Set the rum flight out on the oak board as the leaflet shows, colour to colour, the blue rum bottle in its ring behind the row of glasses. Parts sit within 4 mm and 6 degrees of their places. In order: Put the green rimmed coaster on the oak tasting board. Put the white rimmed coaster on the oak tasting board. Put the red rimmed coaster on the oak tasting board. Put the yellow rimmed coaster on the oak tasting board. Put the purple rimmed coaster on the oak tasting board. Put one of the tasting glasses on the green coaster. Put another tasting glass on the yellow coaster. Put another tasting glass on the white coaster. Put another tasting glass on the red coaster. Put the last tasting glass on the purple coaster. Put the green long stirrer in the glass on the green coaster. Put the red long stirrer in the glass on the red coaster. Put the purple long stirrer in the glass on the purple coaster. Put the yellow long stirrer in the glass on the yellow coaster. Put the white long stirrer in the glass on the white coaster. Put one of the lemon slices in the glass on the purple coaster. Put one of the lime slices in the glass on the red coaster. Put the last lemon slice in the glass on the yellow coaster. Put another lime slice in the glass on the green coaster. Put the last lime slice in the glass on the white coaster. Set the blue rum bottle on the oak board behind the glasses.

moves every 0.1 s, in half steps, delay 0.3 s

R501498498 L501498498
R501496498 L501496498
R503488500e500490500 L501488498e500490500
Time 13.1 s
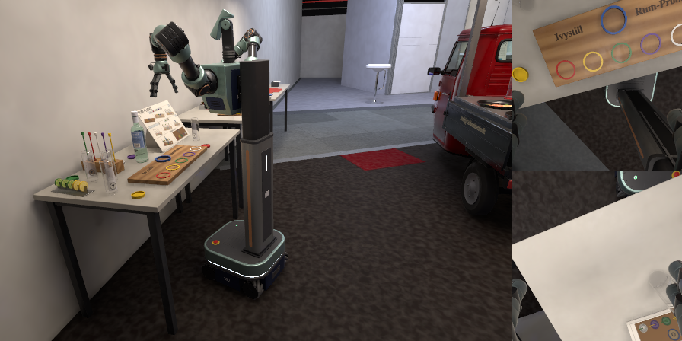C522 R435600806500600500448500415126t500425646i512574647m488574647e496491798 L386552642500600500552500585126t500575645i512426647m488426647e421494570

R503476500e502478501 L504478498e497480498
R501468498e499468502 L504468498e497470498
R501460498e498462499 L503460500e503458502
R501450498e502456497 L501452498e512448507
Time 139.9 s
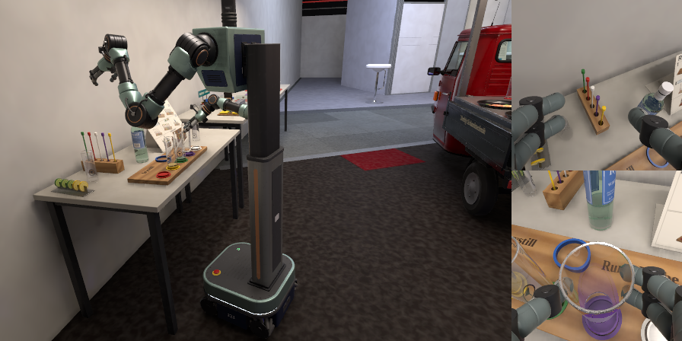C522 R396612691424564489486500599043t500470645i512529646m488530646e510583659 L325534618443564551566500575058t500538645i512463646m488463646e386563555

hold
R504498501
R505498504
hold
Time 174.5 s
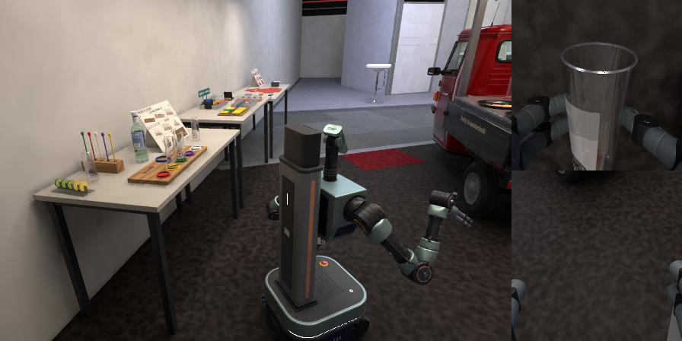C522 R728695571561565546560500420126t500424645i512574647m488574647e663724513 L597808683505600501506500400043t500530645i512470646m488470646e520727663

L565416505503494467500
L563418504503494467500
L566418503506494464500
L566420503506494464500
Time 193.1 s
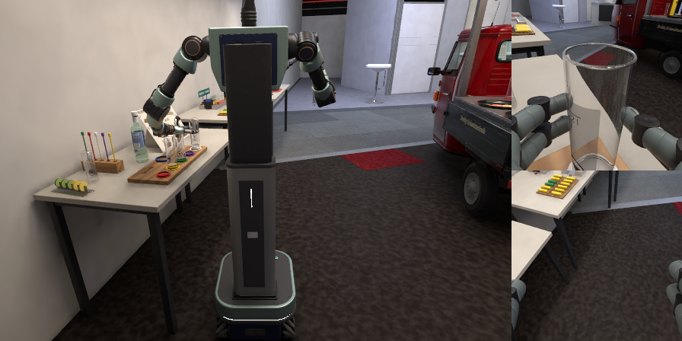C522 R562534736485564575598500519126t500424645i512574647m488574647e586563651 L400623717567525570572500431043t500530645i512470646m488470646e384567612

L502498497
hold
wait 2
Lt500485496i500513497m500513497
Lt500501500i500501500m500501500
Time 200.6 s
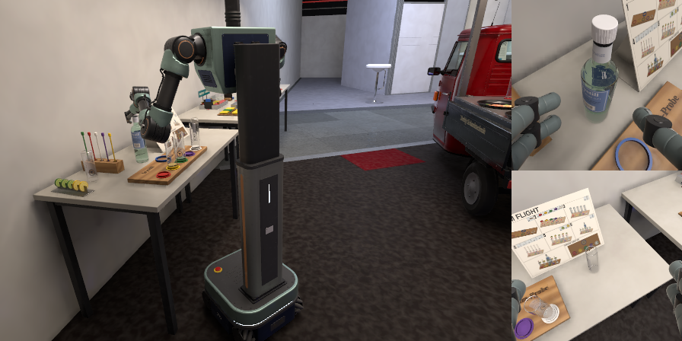C522 R438534745438564545559500581126t500424645i512574647m488574647e510563701 L337588650457564563582500557066t500542646i512459646m488459646e401577545

B501505562
B501504554
B501504549
B501503541
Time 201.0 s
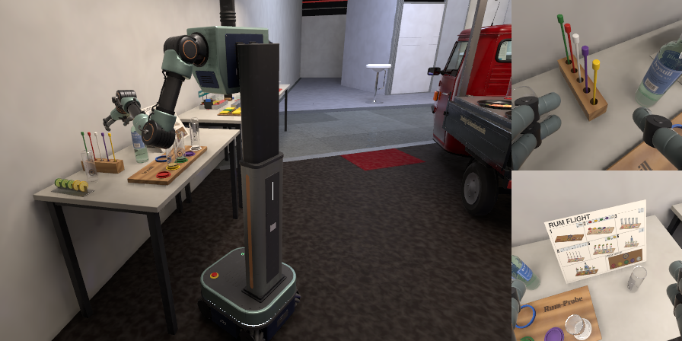C522 R404534731430564531540500592126t500424645i512574647m488574647e485563702 L325589616444564553568500573066t500542646i512459646m488459646e411577528

B501503534
B501502524
B501501517
hold
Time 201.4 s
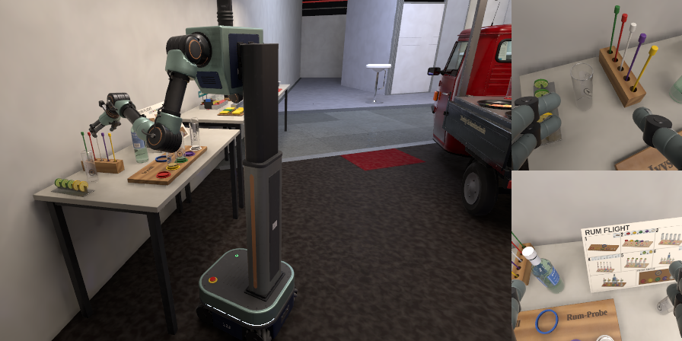C522 R384534717426564521527500596126t500424645i512574647m488574647e469563701 L323588593437564544558500582066t500542646i512459646m488459646e418577518

hold
hold
hold
L501498498
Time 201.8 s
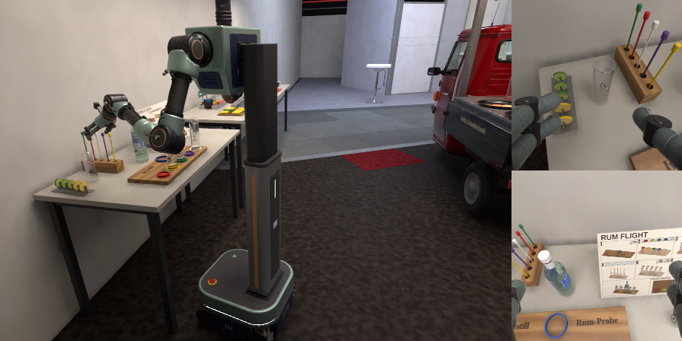C522 R379534713425564518523500597126t500424645i512574647m488574647e465563700 L322589586436564542554500584066t500542646i512459646m488459646e420577516

hold
hold
hold
L497508508500498500500
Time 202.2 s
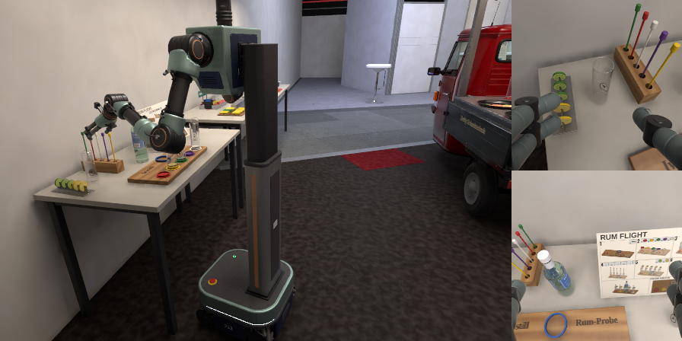C522 R379534713425564517523500597126t500424645i512574647m488574647e466563700 L322588586435564542554500584066t500542646i512459646m488459646e420577517

L488520519500496500500
L478532531500494500500
L470542538499492502500
L463552544499492502500
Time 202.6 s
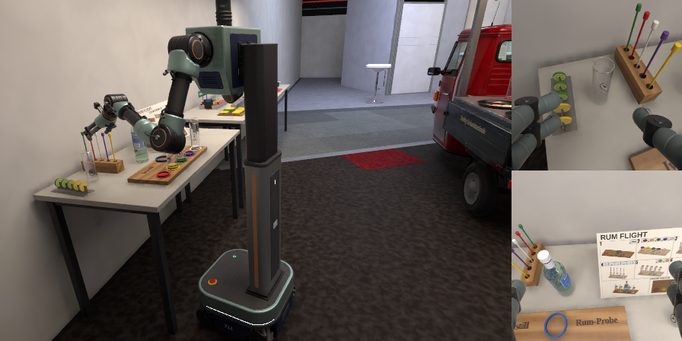C522 R379534713425564518523500597126t500424645i512574647m488574647e466563700 L321590587435564541553499585066t500542646i512459646m488459646e421579522

L459560549500492500500
L460556545500494500500
L467544533500496500500
L474530520
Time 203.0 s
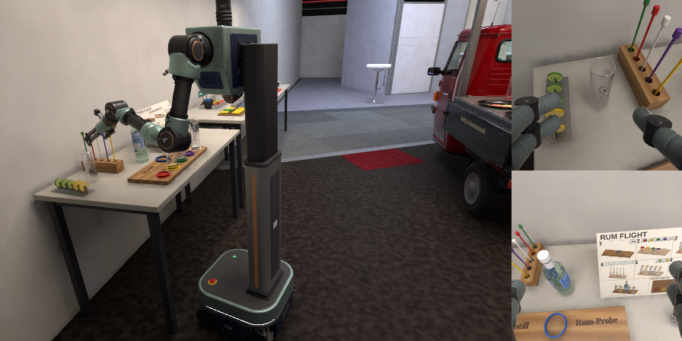C522 R379534714425564518523500597126t500424645i512574647m488574647e466563700 L314601596433564537549500587066t500542646i512459646m488459646e421582540

L481520511
L492508504
hold
hold
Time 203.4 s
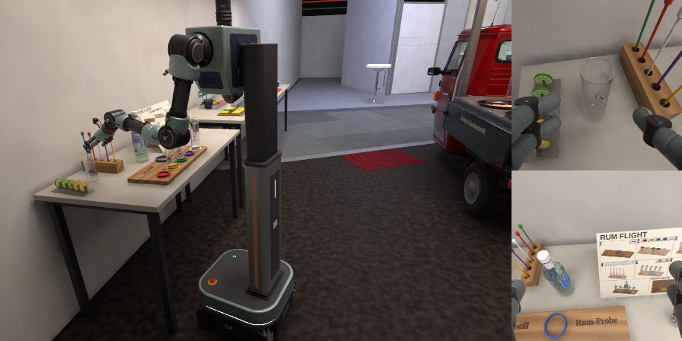C522 R379534714425564517523500597126t500424645i512574647m488574647e466563700 L306610603432564536547500589066t500542646i512459646m488459646e417581548

hold
hold
L501498496
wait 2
L501498498
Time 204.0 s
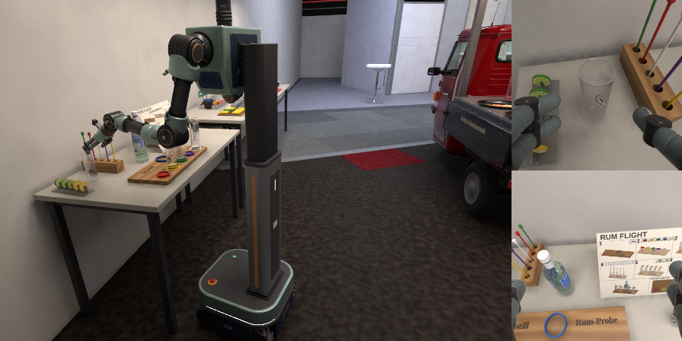C522 R379534714425564518523500597126t500424645i512574647m488574647e466563700 L306611604432564536546500589066t500542646i512459646m488459646e417581548

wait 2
L490508503
L477522510500498500500
L462536519
L452544523
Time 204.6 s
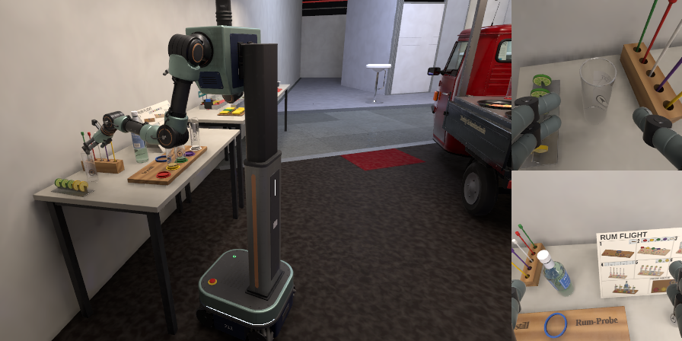C522 R379534714425564517523500597126t500424645i512574647m488574647e466563700 L305611603432564536546500589066t500542646i512459646m488459646e416581548

L452544523
L458540521t500496500i500504501m500504501
L469530517t500488500i500512501m500512501
L480518510i500512500m500512500
